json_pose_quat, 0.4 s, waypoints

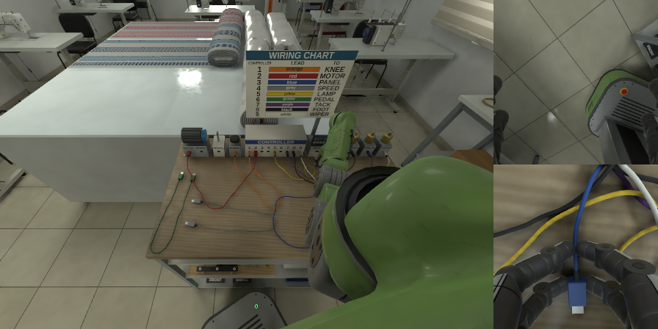R 409 -640 18, -7 3 -100, 43 90 0, 0, tips 18 -8 148, 18 8 148, -18 15 146, -18 -13 146. L 299 498 26, 0 0 -100, 38 -93 0, 126, tips 18 74 147, 18 -74 147, -18 -74 147, -18 74 147. Base. Head -30 50. Camera 99 -40 719, 56 -32 -76, -50 -87 0
{"right": {"position": [0.409, -0.640, 0.018], "rotation": [0.037, -0.222, -0.974, -0.008], "gripper": 0.000, "thumb": [0.018, -0.008, 0.148], "index": [0.018, 0.008, 0.148], "middle": [-0.018, 0.015, 0.146], "ring": [-0.018, -0.013, 0.146]}, "left": {"position": [0.299, 0.498, 0.026], "rotation": [0.002, -0.981, -0.193, 0.002], "gripper": 0.126, "thumb": [0.018, 0.074, 0.147], "index": [0.018, -0.074, 0.147], "middle": [-0.018, -0.074, 0.147], "ring": [-0.018, 0.074, 0.147]}, "base": [0.000, 0.000, 0.000], "head": [-0.524, 0.868]}

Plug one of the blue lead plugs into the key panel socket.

{"right": {"position": [0.410, -0.640, 0.024], "rotation": [0.036, -0.221, -0.975, -0.008], "thumb": [0.018, 0.024, 0.127], "index": [0.018, -0.036, 0.116], "middle": [-0.018, -0.025, 0.121], "ring": [-0.018, 0.027, 0.120]}, "left": {"position": [0.299, 0.499, 0.026], "rotation": [0.001, -0.981, -0.193, 0.002]}}
